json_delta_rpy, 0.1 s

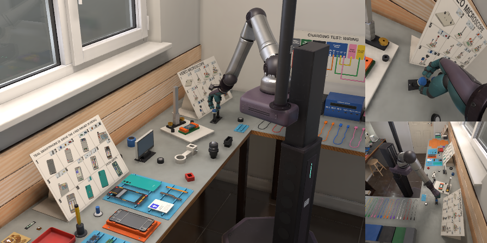R 533 -149 89, 0 0 -100, 96 -27 0, 31, tips 15 23 124, 24 69 125, 6 70 125, -10 40 66, -22 39 60. Base. Camera -903 1639 1053, 62 -66 -42, -73 -68 -1

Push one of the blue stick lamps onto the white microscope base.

{"arm": {"position": {"x": -0.1, "y": 0.1, "z": -0.8}, "grip": 0.07, "thumb": {"thumb_x": 0.1, "thumb_y": 1.7, "thumb_z": 0.0}, "index": {"index_x": 0.0, "index_y": -1.8, "index_z": 0.0}, "middle": {"middle_x": 0.0, "middle_y": -1.8, "middle_z": 0.0}}}
